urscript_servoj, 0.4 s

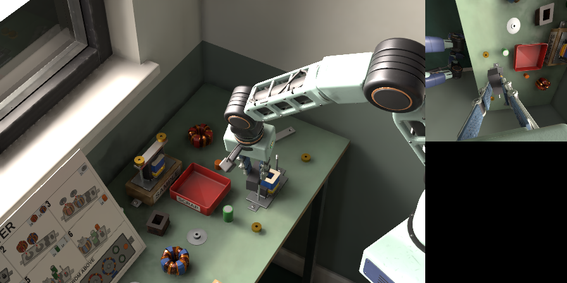R joints -71 26 -42 115 1 45 90, 418 182 933, 15 -25 -96, 85 52 0, 26. Torso joints 327. Camera -369 867 2120, 56 -40 -72, -61 -80 -3
servoj([-1.2454, 0.4563, -0.7409, 2.0103, 0.0105, 0.7857, 1.5746])
rq_move(206)
set_torso([0.327])

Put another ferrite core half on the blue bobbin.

servoj([-1.0595, 0.5364, -0.7442, 1.9945, 0.0837, 0.7342, 1.5161])
rq_move(224)
